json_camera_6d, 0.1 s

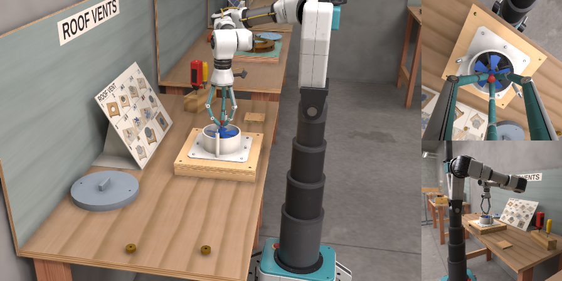R 38 -65 1749, -1 90 43, -16 43 -89, 11, tips 0 -14 199, 11 6 199, -7 5 199. Base. Camera 850, 0 -90 -43
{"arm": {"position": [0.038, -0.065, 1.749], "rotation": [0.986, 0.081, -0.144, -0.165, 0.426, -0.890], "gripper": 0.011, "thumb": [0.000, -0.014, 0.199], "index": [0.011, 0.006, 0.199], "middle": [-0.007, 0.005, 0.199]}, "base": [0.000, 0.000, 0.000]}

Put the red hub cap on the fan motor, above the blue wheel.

{"arm": {"position": [0.038, -0.058, 1.753], "rotation": [0.986, 0.081, -0.144, -0.165, 0.426, -0.890], "gripper": 0.000, "thumb": [0.000, 0.002, 0.193], "index": [-0.009, -0.006, 0.190], "middle": [0.011, -0.007, 0.190]}, "base": [0.000, 0.000, 0.000]}
